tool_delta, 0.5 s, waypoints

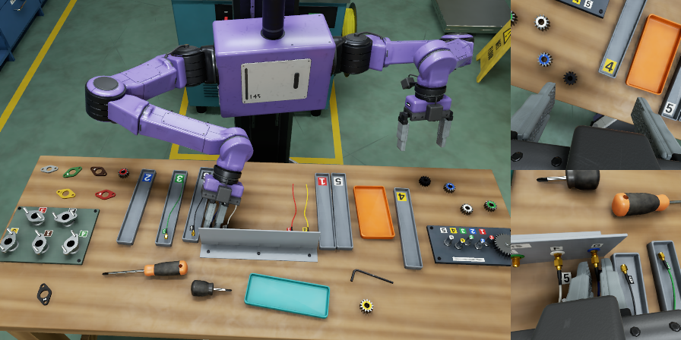R -111 912 555, -28 73 -62, -94 -33 4, 15. L 419 796 728, 4 93 -37, -99 0 -12, 94. Base. Camera 950, 0 78 63, 100 0 0

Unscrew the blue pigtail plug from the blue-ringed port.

R504502502554502544500 L500500500500500500500 B500500500
